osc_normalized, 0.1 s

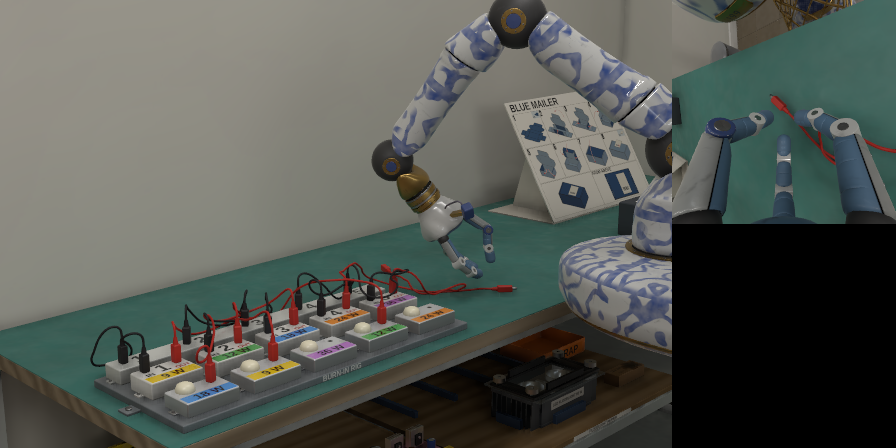R 383 114 55, -40 -48 -78, 49 61 -62, 28, tips 0 -22 147, 19 11 146, -19 11 146. Base. Camera -797 1572 599, 71 -66 -24, -69 -73 -2

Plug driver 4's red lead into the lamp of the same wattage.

[-0.002, -0.014, -0.017, -0.018, 0.012, -0.003, 0.61, 0.000, 0.000, 0.000, 0.000, 0.000, 0.000, 0.000, 0.000, 0.000, 0.000, 0.000, 0.000]
